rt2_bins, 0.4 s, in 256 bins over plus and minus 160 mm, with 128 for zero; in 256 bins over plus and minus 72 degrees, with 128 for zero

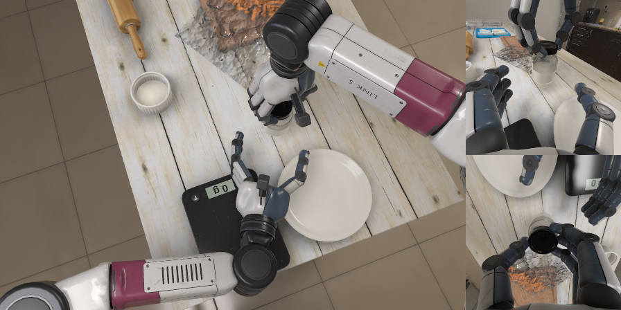R 681 -162 159, -1 0 -100, 2 100 0, 43, tips 0 -31 145, 23 19 146, 0 29 146, -23 19 146. L 613 -121 115, 83 -50 -25, -52 -86 0, 109, tips 0 64 145, 23 -63 146, 0 -63 147, -23 -62 147. Camera 407 29 830, 30 -10 -95, -35 -94 -1

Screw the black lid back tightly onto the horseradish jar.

0 138 94 127 128 128 124 198 128 128 128 128 128 128 128 128 128 128 128 128 110 140 146 141 150 130 32 128 128 128 128 128 128 128 128 128 128 128 128
